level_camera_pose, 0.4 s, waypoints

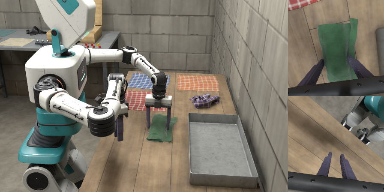R -111 773 1298, 1 100 0, -41 0 91, 30. L 74 861 1543, 0 100 0, 99 0 -17, 88. Base. Camera 876, 0 41 91, 100 0 0
R472693574501600500459500591030 L518715636500600500599500483088 B500500500

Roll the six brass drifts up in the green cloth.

L518715636500600500599500483083
